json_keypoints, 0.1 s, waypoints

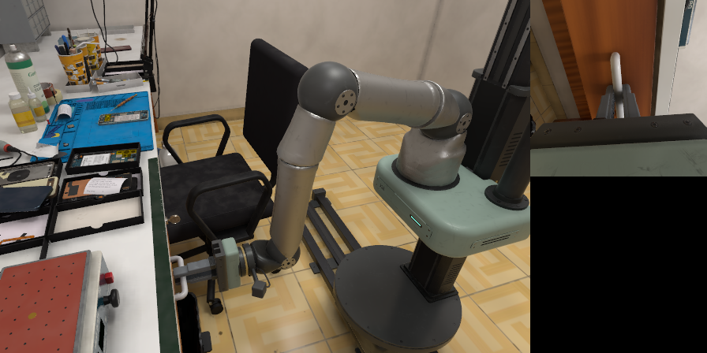R 685 91 38, 100 0 0, 0 0 100, 12. Camera 661 588 614, -25 -78 -57, -95 30 0
{"arm": {"points": [564.6, 91.2, 38.1, 684.6, 91.3, 22.1, 684.6, 91.4, 53.8]}}

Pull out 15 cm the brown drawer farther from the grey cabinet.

{"arm": {"points": [538.4, 91.3, 36.9, 658.3, 91.2, 26.0, 658.4, 91.2, 46.1]}}
